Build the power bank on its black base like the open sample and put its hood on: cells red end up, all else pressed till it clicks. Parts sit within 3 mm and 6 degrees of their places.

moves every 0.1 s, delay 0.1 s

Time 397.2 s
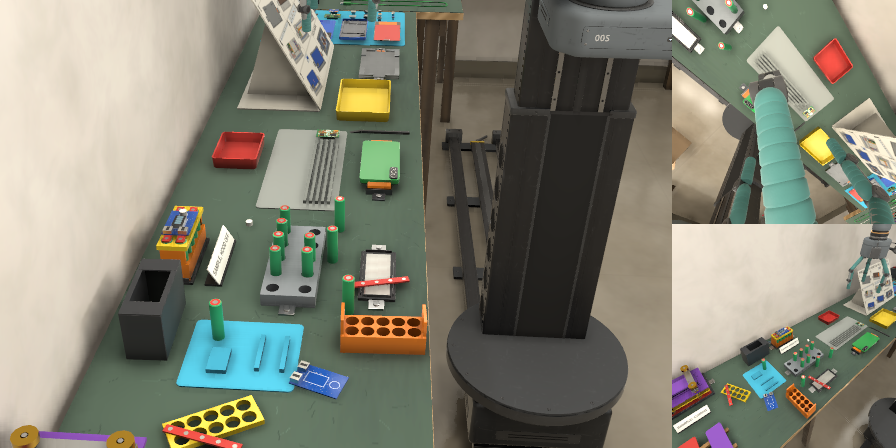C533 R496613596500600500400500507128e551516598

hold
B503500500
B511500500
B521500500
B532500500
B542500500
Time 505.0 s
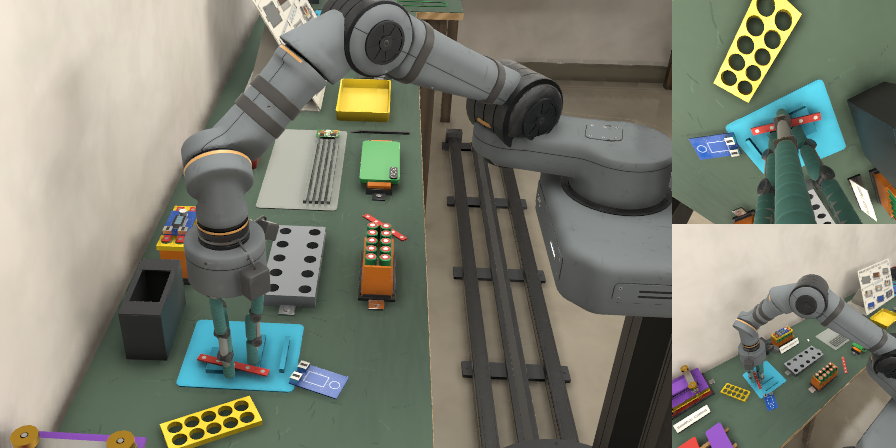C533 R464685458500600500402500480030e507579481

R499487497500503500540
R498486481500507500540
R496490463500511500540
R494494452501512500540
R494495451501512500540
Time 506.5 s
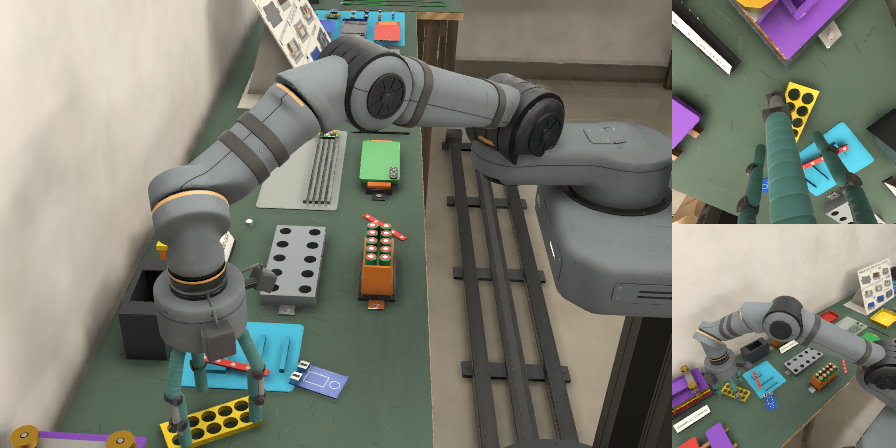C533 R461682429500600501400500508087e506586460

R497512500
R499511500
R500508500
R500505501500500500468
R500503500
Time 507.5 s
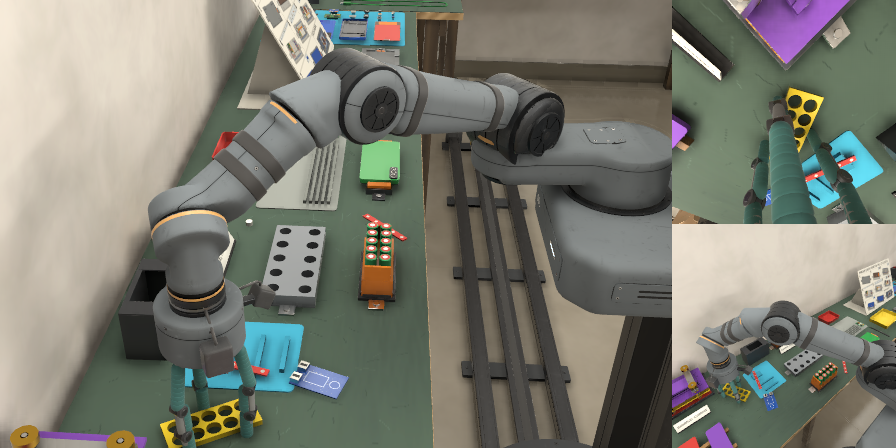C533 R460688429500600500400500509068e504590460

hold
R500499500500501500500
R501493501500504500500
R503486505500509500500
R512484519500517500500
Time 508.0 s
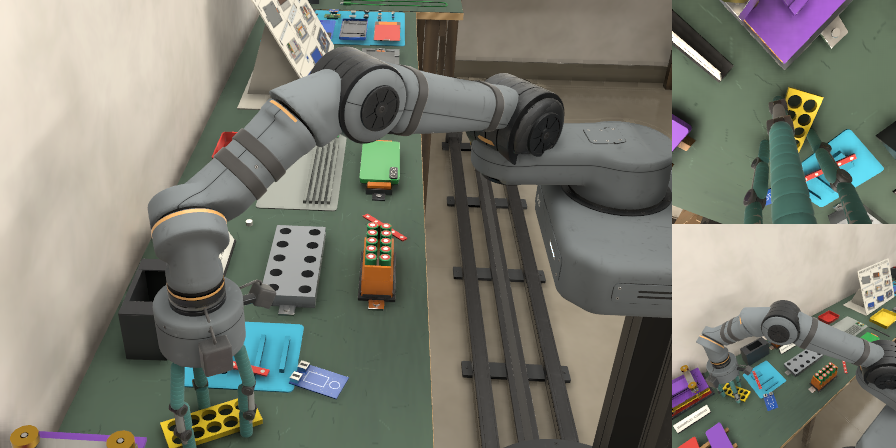C533 R460686430500600500401500514067e505587461

R522486534500525500500
R527487543500529500500
R529487545500531499500
R529488543500531498500
R528489543501530498500
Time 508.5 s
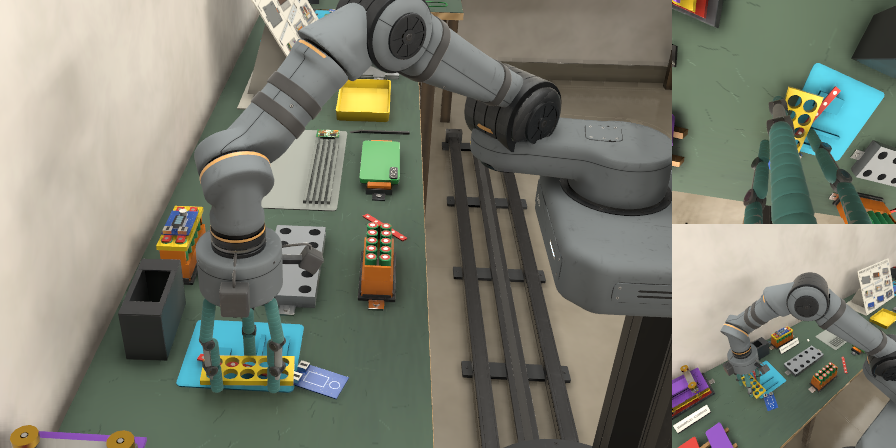C533 R471679447499600499417499555067e513573475

R528488544501531499500
R529488545501531499500e524480535
R529488544500531499500
R529488544500531499500
R528488543500530498500
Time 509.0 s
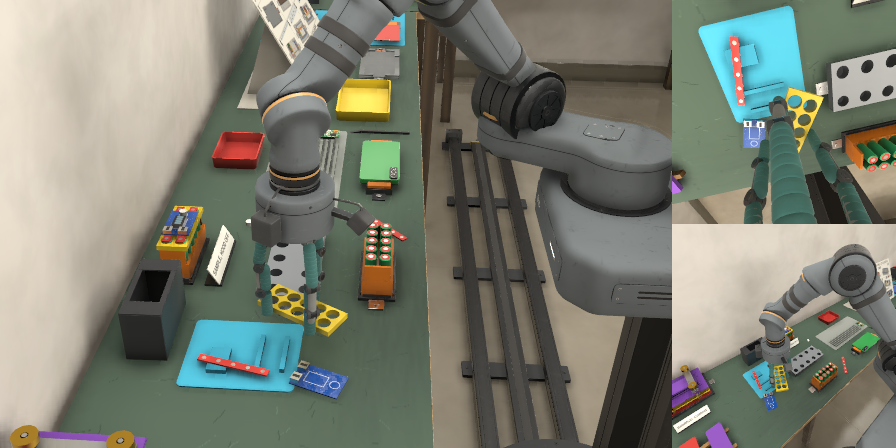C533 R487672471499600499462500592067e526560495

R528489543501530498500
R528489544501531499500
R528488544500531499500
R528488544500531499500
R527491542501530499500
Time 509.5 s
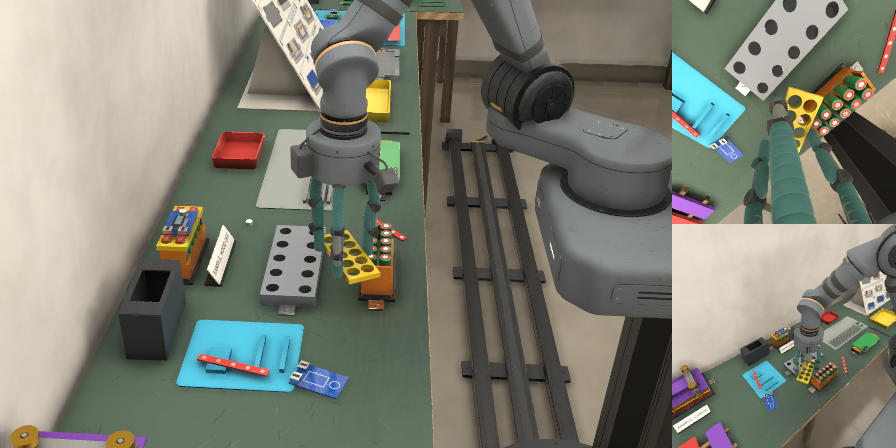C533 R502665496499600499520501598067e542550513

R522500534501524499500
R515509524501517499500
R507514513501509499500
R502513504
R501507500
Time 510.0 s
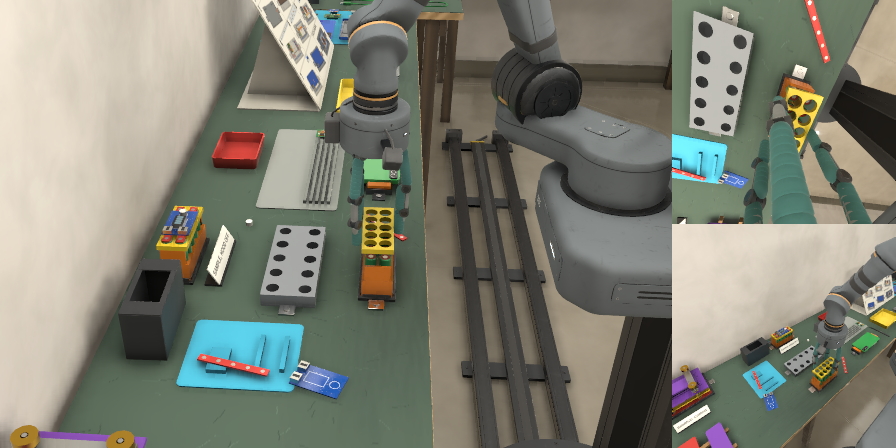C533 R513667512500600500556500583067e550548522

R500502500500500500500
hold
hold
hold
hold
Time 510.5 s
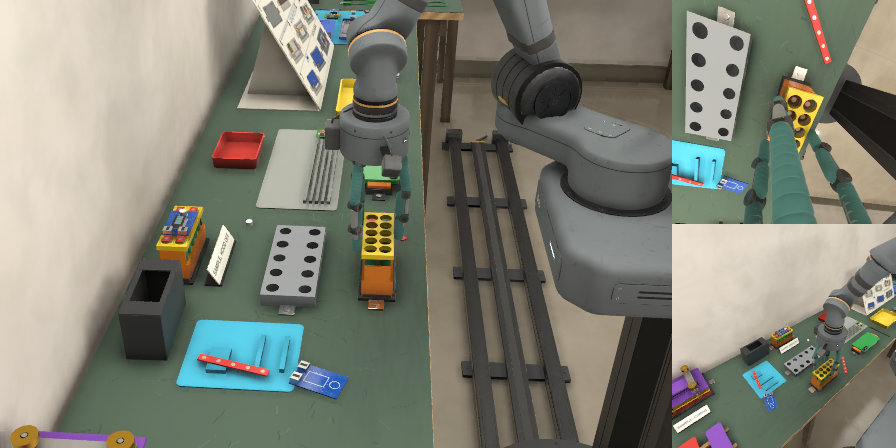C533 R513669512500600500556500583067e548548521

R501501499499500500500
R501503499499501501500
R500504499
R500504499500500500500
R500504500
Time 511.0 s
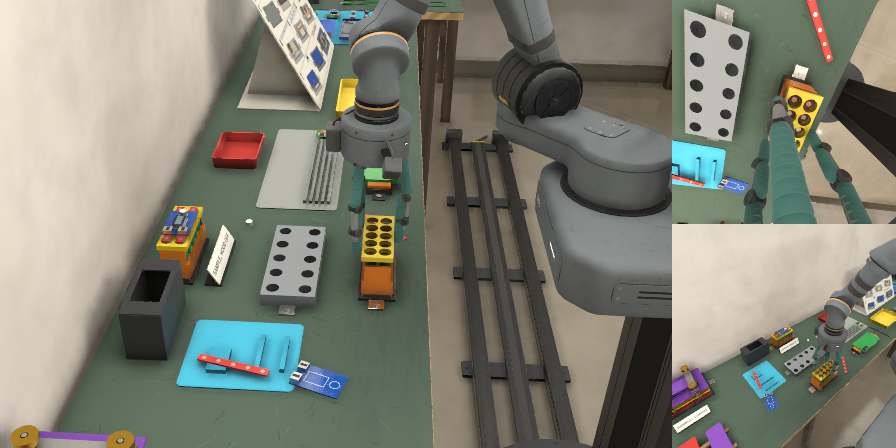C533 R513670512499600499557501582067e548549521

R500505500
R501505500
R500505500
R500505500
R500507500
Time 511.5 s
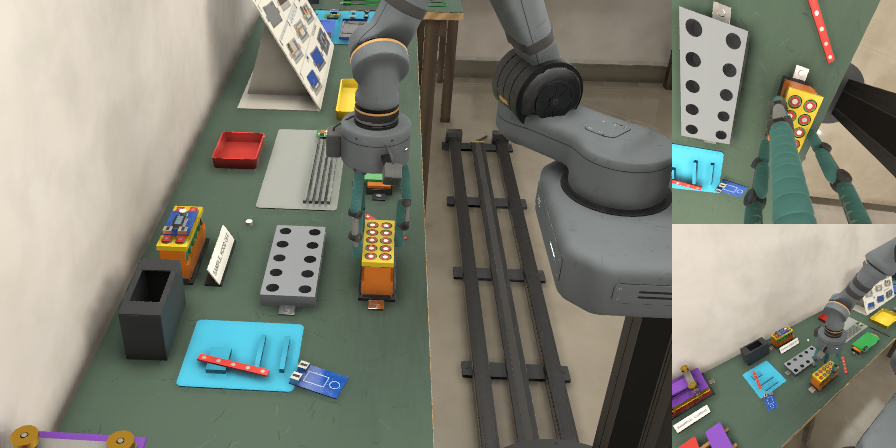C533 R513672512499600499557501582067e546549521

R500509500
R499510499
R499511499
hold
hold
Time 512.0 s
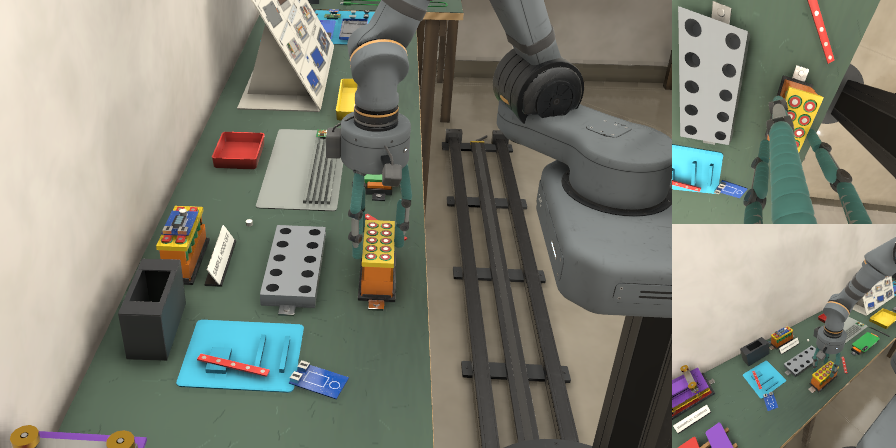C533 R513672512500600500557500582067e545550520

R500507499
R500504499
R500501499
R500499499499500500510
hold
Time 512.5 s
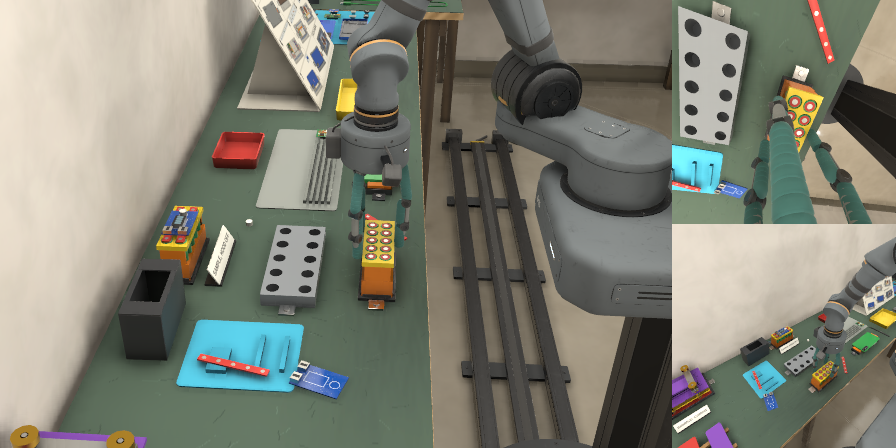C533 R513672512500600500557500582069e546550520

hold
R500499500
R500498500
R500492500500501500500
R500485503500502500460
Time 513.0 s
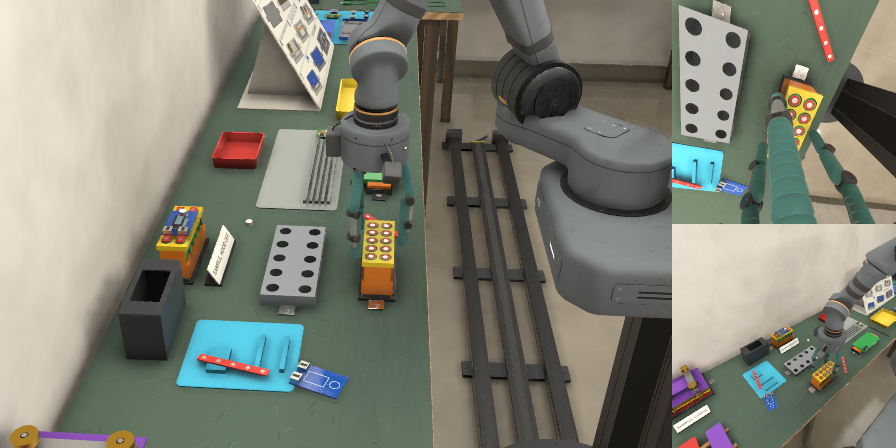C533 R513671512500600499557501582078e546549521

R504483516500505500460
R507485531500508500460
R509493543500510500463
R510502549500510500500
R511507550500509500500
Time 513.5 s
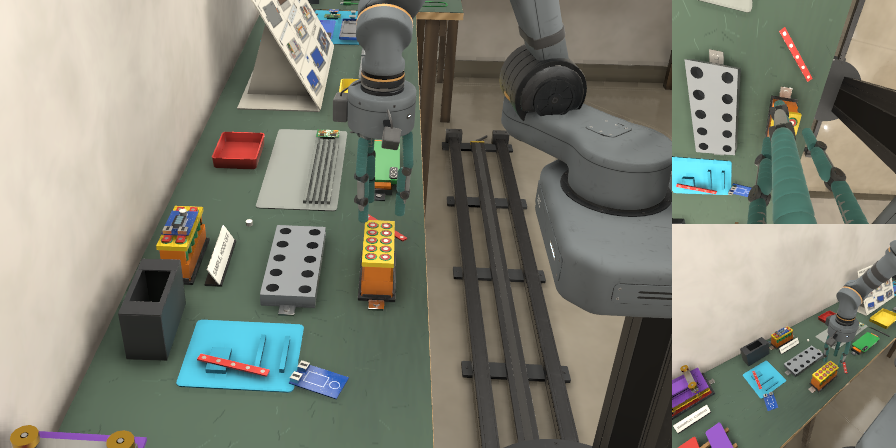C533 R517665529499600499569502573046e556547531

R511510548501509500500
R509516539501507500500
R506524528501505500500
R503529516
R501530507
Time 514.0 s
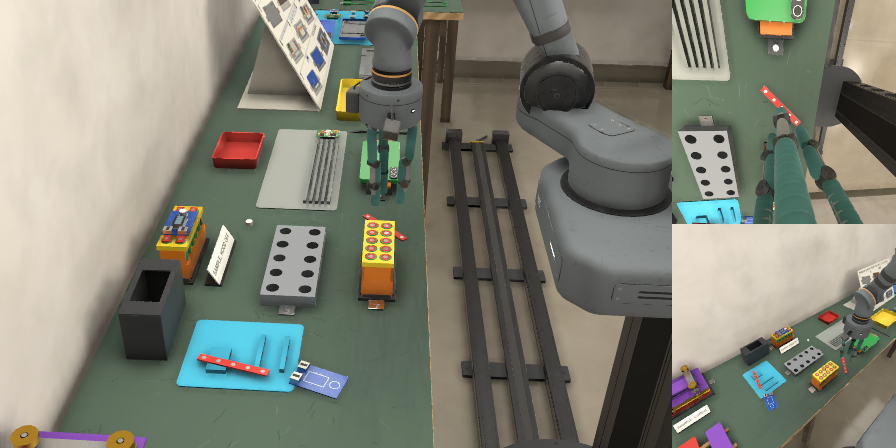C533 R521674548499600499576501564035e554550540

R500523502501500500500
R500514500e491509503
R500507499
hold
hold
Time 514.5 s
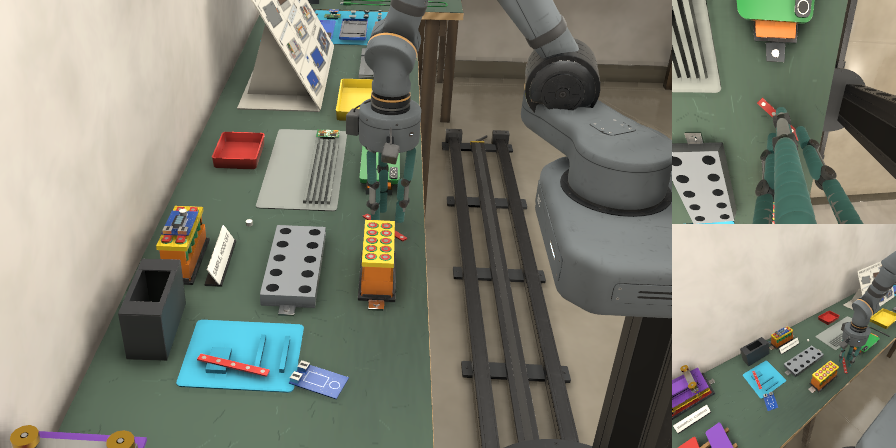C533 R521683549500600499577501564035e546555543

hold
R501505500
R502511501500501500500
R501512501
R500510501
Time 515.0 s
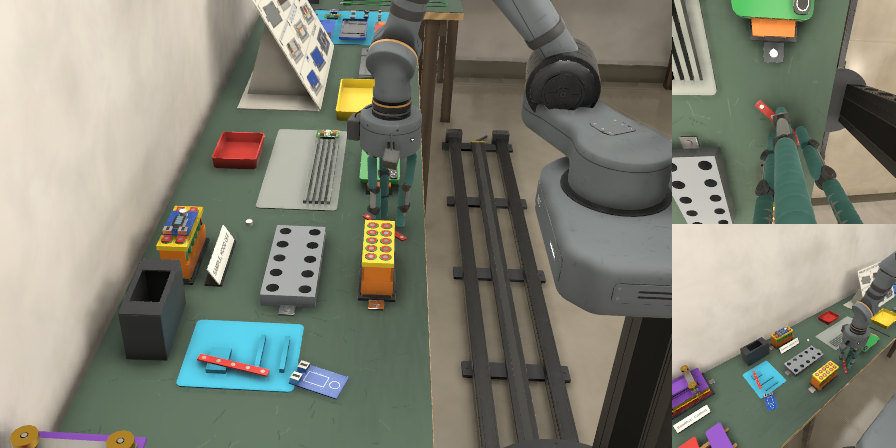C533 R522686549500600499577501564035e544557544

R500505500
hold
hold
R500502500500500499466
hold
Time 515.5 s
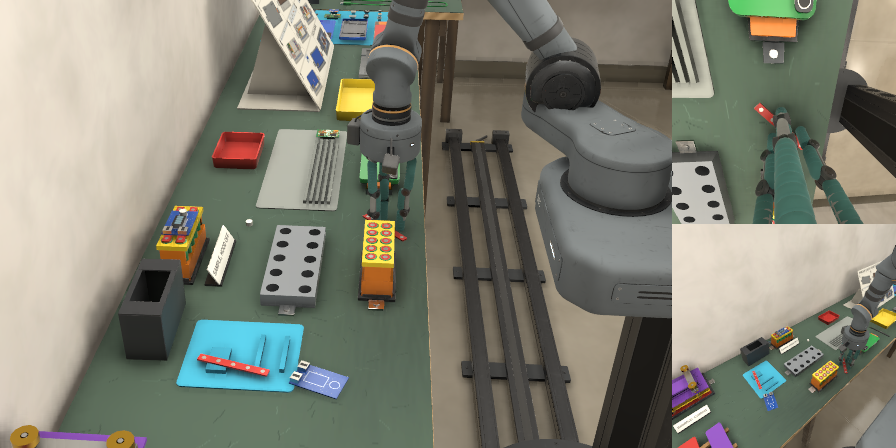C533 R521688549499600500577500564034e542558544

hold
hold
R501501500500500500500
hold
hold
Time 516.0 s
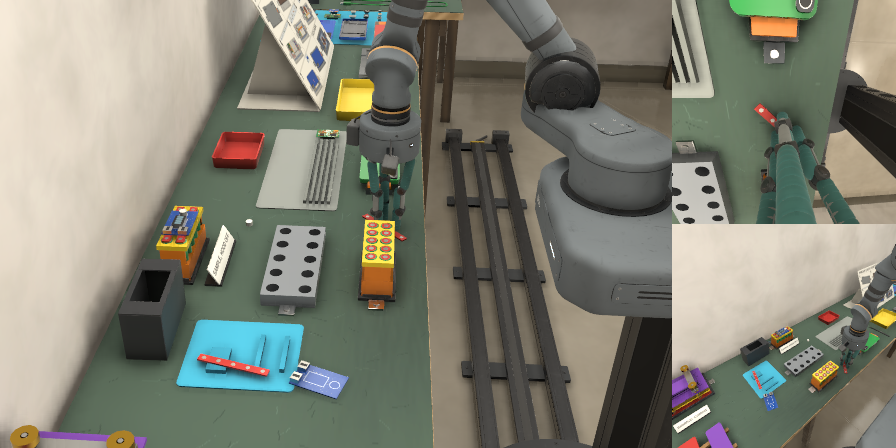C533 R521688549500600500577500564020e542558544

hold
R500500500
R500493500500502500500
R500484500500505500500
R500472500500510500500
